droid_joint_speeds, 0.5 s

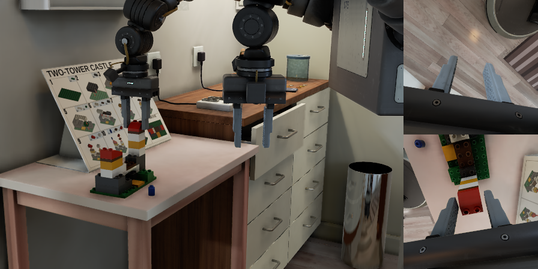R joints 107 12 -128 77 -60 24 -90, 615 -177 144, 0 0 -100, 91 -41 0, 41. L joints 117 28 -113 140 -66 8 108, 370 191 196, 0 0 -100, -100 2 0, 41. Torso joints 718. Base. Camera 500 1151 441, -4 -97 -24, -100 4 1

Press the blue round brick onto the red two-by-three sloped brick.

[0.05, -0.05, 0.06, -0.03, -0.08, 0.06, 0.14, 0.62, 0.00, 0.00, 0.00, 0.00, 0.00, 0.00, -0.01, 0.62, 0.000, 0.000, 0.000, 0.000]
